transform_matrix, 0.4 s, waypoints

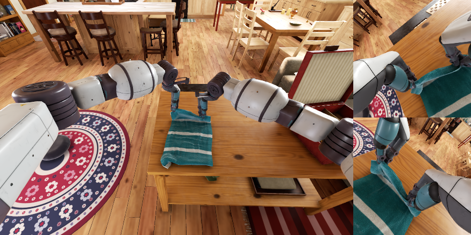R 823 -151 846, -21 -2 -98, 96 16 -21, 0, tips 22 49 154, 31 63 155, 7 62 154. L 859 11 863, -34 1 -94, -93 15 34, 0, tips 21 -52 153, 30 -66 156, 7 -59 152. Base. Head 0 45. Camera 196 0 1448, 71 0 -71, 0 -100 0
right matrix: -0.165 0.964 -0.210 0.823 0.986 0.165 -0.019 -0.151 0.016 -0.210 -0.978 0.846; gripper: 0.000; thumb: 0.022 0.049 0.154; index: 0.031 0.063 0.155; middle: 0.007 0.062 0.154
left matrix: -0.141 -0.929 -0.343 0.859 -0.989 0.146 0.011 0.011 0.039 0.341 -0.939 0.863; gripper: 0.000; thumb: 0.021 -0.052 0.153; index: 0.030 -0.066 0.156; middle: 0.007 -0.059 0.152
base: 0.000 0.000 0.000
head: -0.002 0.785

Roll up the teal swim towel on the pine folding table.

right matrix: -0.162 0.974 -0.161 0.858 0.986 0.165 0.004 -0.153 0.030 -0.158 -0.987 0.818; thumb: 0.026 0.086 0.136; index: 0.028 0.037 0.143; middle: 0.007 0.051 0.148
left matrix: -0.140 -0.931 -0.336 0.898 -0.990 0.144 0.012 0.011 0.037 0.334 -0.942 0.825; thumb: 0.026 -0.087 0.137; index: 0.028 -0.038 0.143; middle: 0.007 -0.053 0.148
